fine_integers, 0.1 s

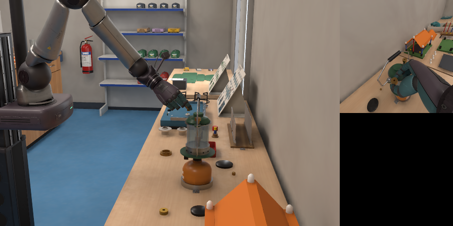R 621 33 284, 65 28 -71, 39 -92 0, 7, tips 15 31 124, 16 63 125, 6 45 63, -10 43 56, -22 41 51. Base. Camera 679 -1325 632, -9 96 -27, 100 9 0
62122,3304,28387,-27135,-5550,-11216,724,1493,3138,12430,1583,6259,12526,620,4464,6295,-1015,4340,5565,-2195,4148,5064,0,0,0

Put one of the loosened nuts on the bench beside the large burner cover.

60908,6070,25383,-27390,-4971,-11304,0,1590,4198,12155,1728,5174,12207,618,4477,6306,-1027,4368,5544,-2155,4148,5065,0,-4,-4
